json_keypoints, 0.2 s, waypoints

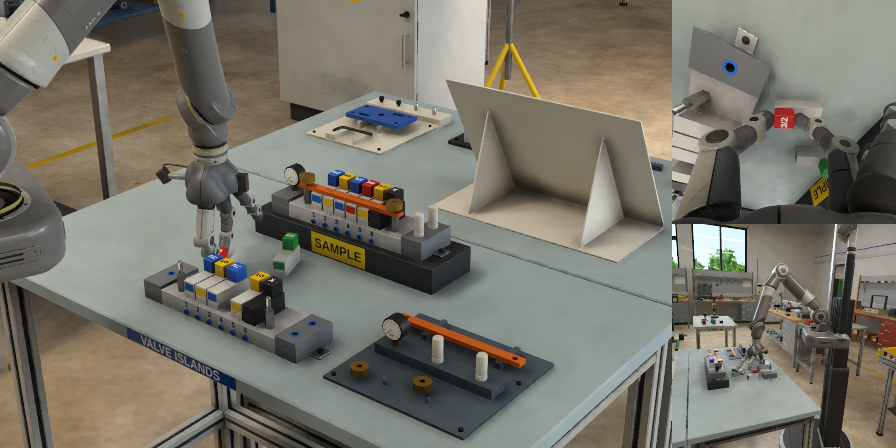R 480 168 60, 2 2 -100, 69 73 3, 24, tips 0 -25 176, 30 125 156, 0 23 179, -30 124 157. Base. Camera -142 -1549 938, 41 81 -42, 89 -46 -2
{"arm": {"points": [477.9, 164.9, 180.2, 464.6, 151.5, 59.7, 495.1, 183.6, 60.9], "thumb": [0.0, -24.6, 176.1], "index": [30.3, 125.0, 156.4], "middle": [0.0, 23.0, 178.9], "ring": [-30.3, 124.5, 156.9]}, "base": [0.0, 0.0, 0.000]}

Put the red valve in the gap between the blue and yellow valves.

{"arm": {"points": [477.2, 164.4, 177.9, 471.1, 157.8, 57.5, 489.7, 177.1, 58.5], "thumb": [0.0, -9.7, 169.0], "index": [30.3, 115.7, 163.8], "middle": [0.0, -5.0, 166.1], "ring": [-30.3, 116.0, 163.8]}}
